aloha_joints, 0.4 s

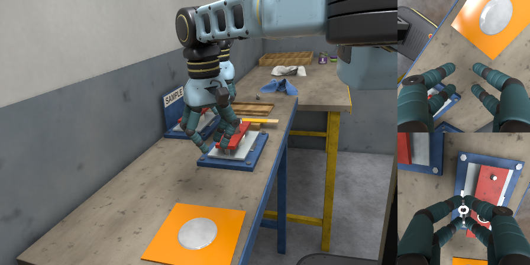R joints 97 9 -97 91 -86 84 78, 434 42 121, 5 -1 -100, -100 -6 -5, 0, tips 19 -8 130, 19 6 131, -19 7 131, -19 -7 130. L joints 123 75 -123 123 -83 85 80, 393 302 134, 0 0 -100, 82 58 -1, 23, tips 19 20 131, 19 -20 131, -19 -20 131, -19 20 131. Torso joints 692. Base. Camera 235 839 378, 30 -88 -37, -95 -28 -10
[2.148, 1.314, -2.140, 2.142, -1.454, 1.489, 1.399, 0.21, 0.019, 0.020, 0.131, 0.019, -0.020, 0.131, -0.019, -0.020, 0.131, -0.019, 0.020, 0.131, 1.701, 0.159, -1.702, 1.581, -1.492, 1.459, 1.353, 0.00, 0.019, -0.008, 0.130, 0.019, 0.006, 0.131, -0.019, 0.007, 0.131, -0.019, -0.007, 0.130, 0.692, 0.000, 0.000, 0.000]

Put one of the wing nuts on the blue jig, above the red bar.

[2.147, 1.312, -2.139, 2.142, -1.453, 1.488, 1.401, 0.21, 0.019, 0.020, 0.131, 0.019, -0.020, 0.131, -0.019, -0.020, 0.131, -0.019, 0.020, 0.131, 1.656, -0.142, -1.700, 1.373, -1.516, 1.434, 1.281, 0.00, 0.019, 0.006, 0.123, 0.019, -0.017, 0.117, -0.019, -0.015, 0.117, -0.019, 0.015, 0.117, 0.692, 0.000, 0.000, 0.000]
